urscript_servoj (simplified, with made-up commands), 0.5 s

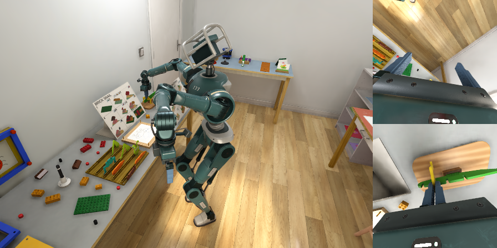R joints 97 88 -119 71 -84 70 21, 341 -645 87, -1 -1 -100, -62 -78 2, 5. L joints 112 1 85 80 68 98 97, 390 546 363, 0 0 -100, 0 100 0, 110. Torso joints 397. Base. Camera 488 1109 932, -24 -80 -55, -96 27 3
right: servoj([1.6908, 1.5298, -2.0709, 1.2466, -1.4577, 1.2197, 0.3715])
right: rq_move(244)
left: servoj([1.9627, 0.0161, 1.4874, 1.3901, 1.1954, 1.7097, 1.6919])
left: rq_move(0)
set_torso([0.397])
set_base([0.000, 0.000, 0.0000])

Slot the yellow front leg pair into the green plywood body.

right: servoj([1.6952, 1.5463, -2.0628, 1.2481, -1.4442, 1.2197, 0.3438])
right: rq_move(221)
set_base([0.000, 0.000, 0.0001])
